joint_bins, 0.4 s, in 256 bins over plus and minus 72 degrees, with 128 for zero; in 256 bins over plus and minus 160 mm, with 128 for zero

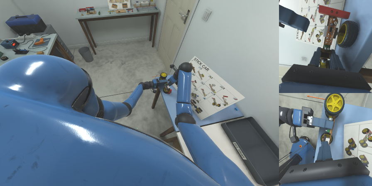R joints -24 38 74 8 -103 142, 614 54 919, 9 19 -98, 90 -43 0, 0. L joints 6 17 57 101 -55 -19, 666 101 851, 68 -74 0, 0 0 -100, 32. Torso joints 646. Base. Camera 88 35 1556, 43 26 -86, 52 -86 0

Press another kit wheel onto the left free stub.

128 128 128 128 128 128 4 128 127 129 128 128 128 0 128 128 128 128
